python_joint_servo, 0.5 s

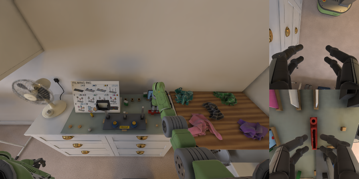R joints -3 35 22 33 145 110 -32, 645 -171 96, 0 0 -100, -100 1 0, 31, tips 18 -23 146, 18 23 147, -18 23 147, -18 -23 147. L joints 72 -4 23 95 117 151 55, 195 550 104, 0 0 -100, -99 -16 0, 59, tips 18 38 146, 18 -37 147, -18 -37 147, -18 37 147. Torso joints 795. Base. Camera 115 1 845, 72 0 -70, 0 -100 0
right.servo_j([-0.045, 0.618, 0.380, 0.577, 2.524, 1.916, -0.566])
right.gripper.move(0.031)
right.move_thumb(0.018, -0.023, 0.146)
right.move_index(0.018, 0.023, 0.147)
right.move_middle(-0.018, 0.023, 0.147)
right.move_ring(-0.018, -0.023, 0.147)
left.servo_j([1.260, -0.073, 0.400, 1.658, 2.050, 2.636, 0.953])
left.gripper.move(0.059)
left.move_thumb(0.018, 0.038, 0.146)
left.move_index(0.018, -0.037, 0.147)
left.move_middle(-0.018, -0.037, 0.147)
left.move_ring(-0.018, 0.037, 0.147)
torso.move(0.795)
base.move(0.000, 0.000, 0.000)

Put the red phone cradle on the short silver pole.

right.servo_j([-0.043, 0.688, 0.234, 0.531, 2.615, 1.738, -0.493])
right.move_thumb(0.018, -0.023, 0.147)
right.move_index(0.018, 0.024, 0.147)
right.move_ring(-0.018, -0.024, 0.147)
left.gripper.move(0.058)
left.move_middle(-0.018, -0.038, 0.147)
left.move_ring(-0.018, 0.038, 0.147)
